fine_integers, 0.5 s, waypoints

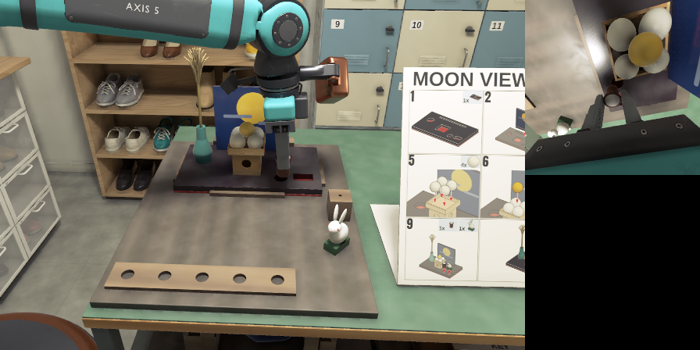R 536 432 80, 8 2 -100, -31 95 -1, 30. Camera 729 -166 433, -31 79 -53, 93 36 0
53621,43225,8013,-4848,30169,125,2981

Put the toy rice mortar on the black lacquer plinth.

52872,44320,7009,-4858,30181,166,2394
